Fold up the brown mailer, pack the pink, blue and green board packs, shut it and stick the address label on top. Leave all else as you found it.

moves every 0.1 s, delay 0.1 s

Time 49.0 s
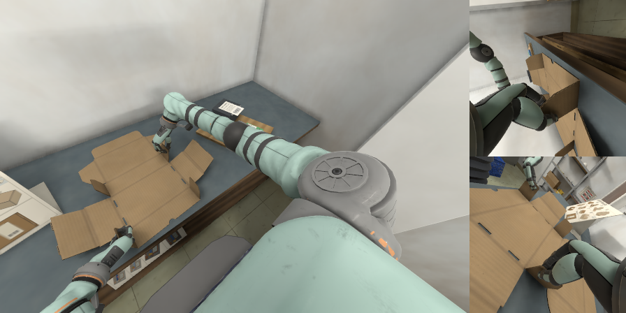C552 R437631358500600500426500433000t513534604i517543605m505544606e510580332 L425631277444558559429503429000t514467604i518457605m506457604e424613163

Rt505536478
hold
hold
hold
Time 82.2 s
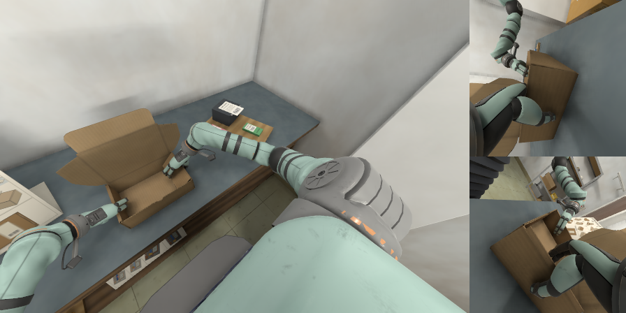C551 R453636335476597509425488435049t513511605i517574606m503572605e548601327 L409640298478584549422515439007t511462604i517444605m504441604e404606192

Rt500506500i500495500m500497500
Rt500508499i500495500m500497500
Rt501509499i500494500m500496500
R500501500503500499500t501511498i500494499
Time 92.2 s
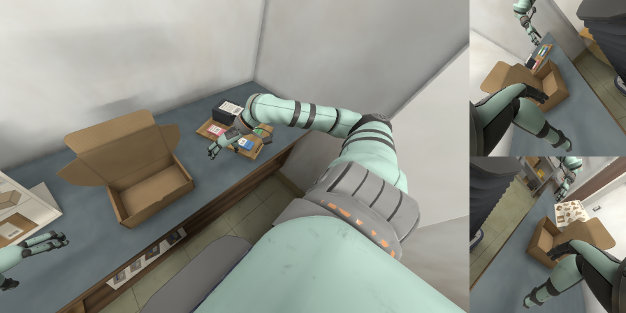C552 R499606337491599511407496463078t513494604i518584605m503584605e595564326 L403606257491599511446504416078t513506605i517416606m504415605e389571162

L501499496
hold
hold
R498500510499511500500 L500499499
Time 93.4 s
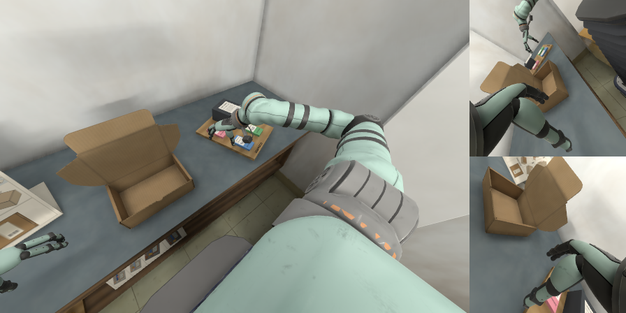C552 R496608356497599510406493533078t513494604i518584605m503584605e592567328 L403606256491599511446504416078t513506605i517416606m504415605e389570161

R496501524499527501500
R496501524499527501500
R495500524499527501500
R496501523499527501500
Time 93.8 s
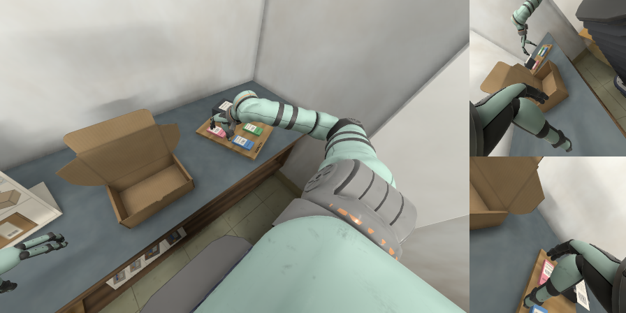C552 R494609367499600508427494568078t513494604i518584605m503584605e585572331 L404606256491599511446504416078t513506605i517416606m504415605e389570161

R496501523499527501500
R496501524500527501500
R496501524500527501500
R496501524499526501500
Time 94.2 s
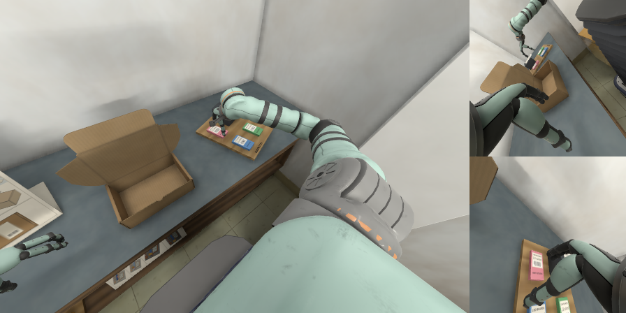C552 R492610378500600506460495591078t513494604i518584605m503584605e575577335 L404606256491599511446504416078t513506605i517416606m504415605e389570161

R496501523499526500500
R496500523499527500500
R496500524499527501500
R496501524499527501500
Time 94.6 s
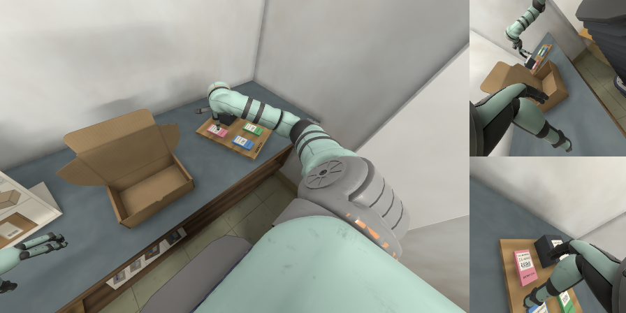C552 R490611388501600503499497600078t513494604i518584605m503584605e562580338 L404606256491599511446504416078t513506605i517416606m504415605e389570161

R496501524499527501500
R496501524499526501500
R496501521500524500500
R498500512500515500500
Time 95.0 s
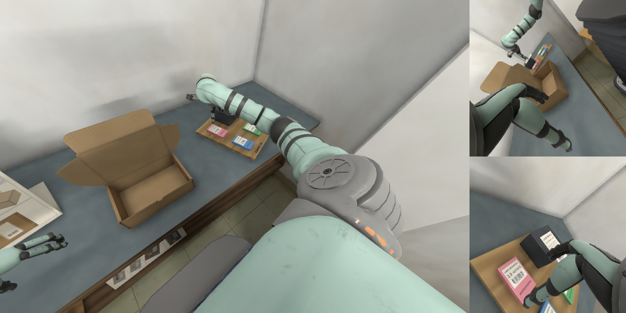C552 R488612399500600500538500593078t513494604i518584605m503584605e546581340 L404606256491599511446504416078t513506605i517416606m504415605e389570161

R500498503500506500500
hold
R502498499501500500500
R501502499
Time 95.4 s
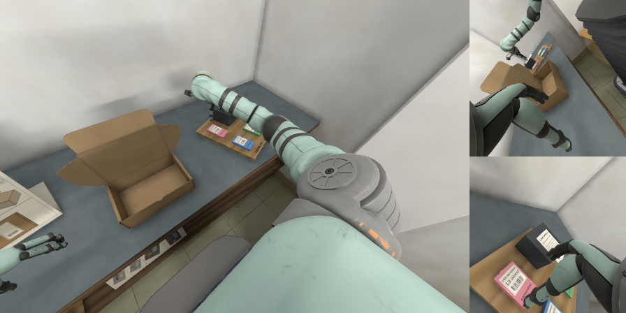C552 R488612401500600500547500588078t513494604i518584605m503584605e540580341 L404606256491599511446504416078t513506605i517416606m504415605e389570161

R502520500501502500500
R503538500501504500500
R502545500
R501543500
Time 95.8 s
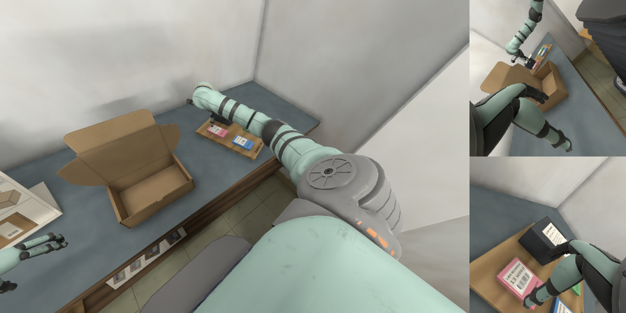C552 R489624401500600500550499587078t513494604i518584605m503584605e540583339 L404606256491599511446504416078t513506605i517416606m504415605e389570161

R502535499
R502524499
R501512499
hold
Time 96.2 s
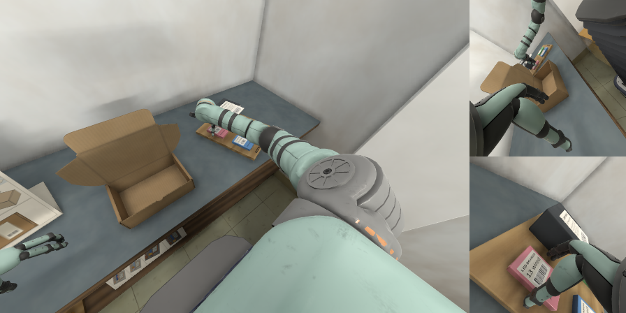C552 R489638402501600501550499587078t513494604i518584605m503584605e538587337 L404606256491599511446504416078t513506605i517416606m504415605e389570161

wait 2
R501499499t500503500i500497500m500498500
Rt500509500i500492500m500492500
Rt500512500i500488500m500488500
Rt500511500i500489500m500488500
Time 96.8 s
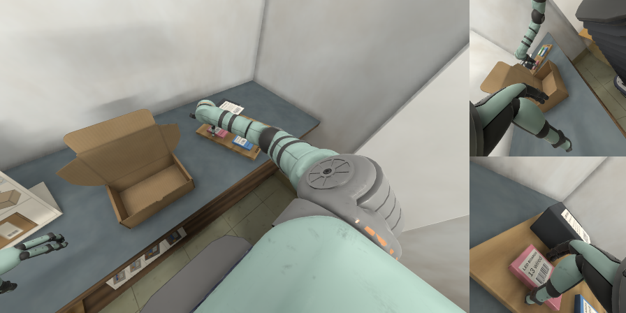C552 R489639401500600501550499587068t513499605i518579606m504580605e538588336 L404606256491599511446504416078t513506605i517416606m504415605e389570161

Rt500511500i500489500m500488500
Rt500504500i500499500m500499500
Rt500510500i500496500m500498500
Rt501518498i500491499m500496499
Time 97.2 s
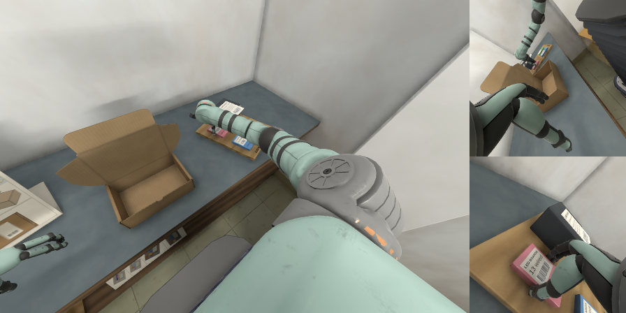C552 R489639401500600501550499587053t513506605i518571606m503571606e538588336 L404606256491599511446504416078t513506605i517416606m504415605e389570161

Rt501520498i500488499m500494499
Rt501519497i500487498m500492498
Rt501519497i500486498m500491498
hold
Rt501520497m500493499
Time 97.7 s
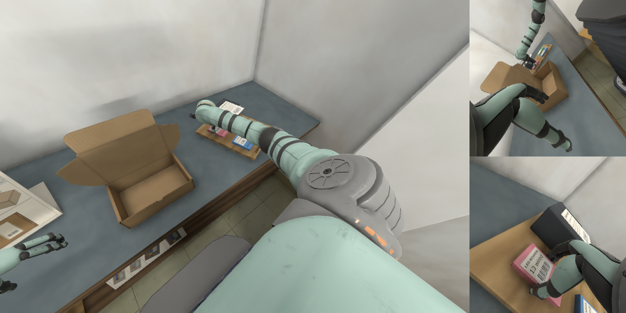C552 R489639401500600501550499587050t513508605i518570605m503571605e538588336 L404606256491599511446504416078t513506605i517416606m504415605e389570161

hold
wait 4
R500495499
R500482499
R501466499e503489506
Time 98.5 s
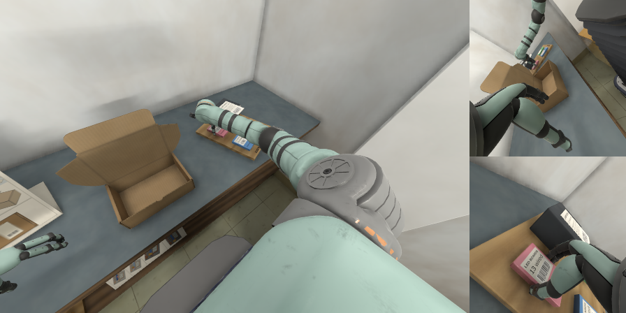C552 R489637401500600501550499587050t513508604i518570605m503571605e538588336 L404606256491599511446504416078t513506605i517416606m504415605e389570161

R501455499e503486508
R501450497500499500500e502487507
R499456486499493500500e509494504
R497467474499486500500e516499501
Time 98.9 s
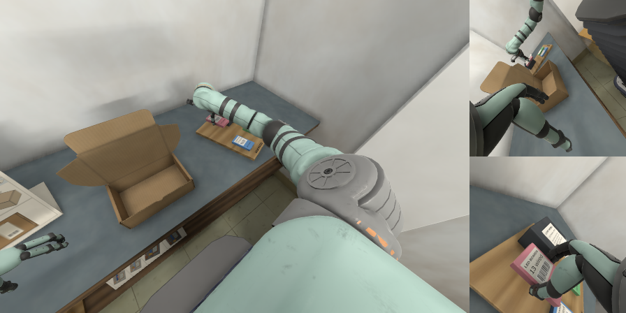C552 R489619400500600501548499588050t513508604i518570605m503571605e541583339 L404606256491599511446504416078t513506605i517416606m504415605e389570161

R495482463500480500500
R494493457500476499500
R494498455499475499500
R492500454499475500500
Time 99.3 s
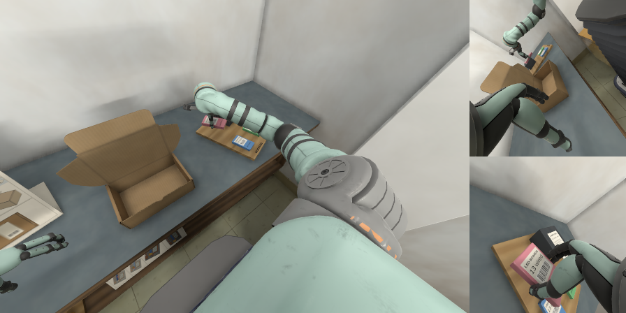C552 R486612384500600502518498598050t513508604i518570605m503571605e550585338 L404606256491599511446504416078t513506605i517416606m504415605e389570161

R488500453499475500500
R483501452499477500500
R476502454499481500500
R471502456499484499500
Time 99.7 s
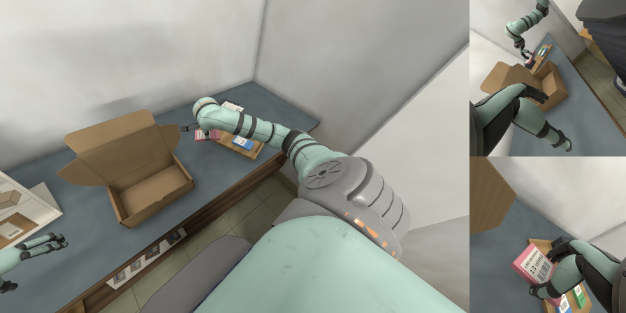C552 R479613364500600502483498599050t513508604i518570605m503571605e556588335 L404606256491599511446504416078t513506605i517416606m504415605e389570161

R467502459499487500500
R465502462499489500500
R465503463499490500500
R465503463499491500500
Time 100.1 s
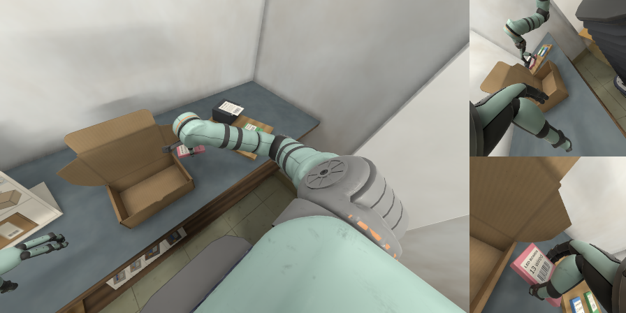C552 R465615347501600501464499593050t513508604i518570605m503571605e546593333 L404606256491599511446504416078t513506605i517416606m504415605e389570161

R465502463500492501500
R464502463500491501500e465503491
R464502463500491500500e465501491
R465503463499491500500e465500489
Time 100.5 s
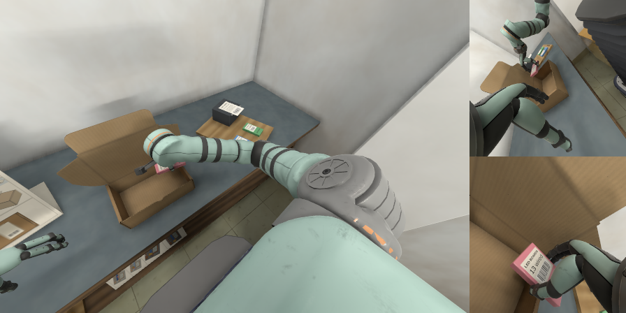C552 R448617331501600501452499588050t513508604i518570605m503571605e530596330 L404606256491599511446504416078t513506605i517416606m504415605e389570161

R465503463499491501500
R465502463500491501500
R465502464500491501500
R468502466500492501500
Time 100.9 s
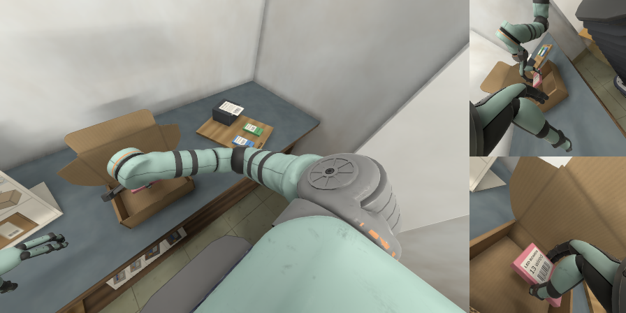C552 R432619314501600501441500581050t513508604i518570605m503571605e515596323 L404606256491599511446504416078t513506605i517416606m504415605e390570161

R481500479499495501500
hold
hold
hold
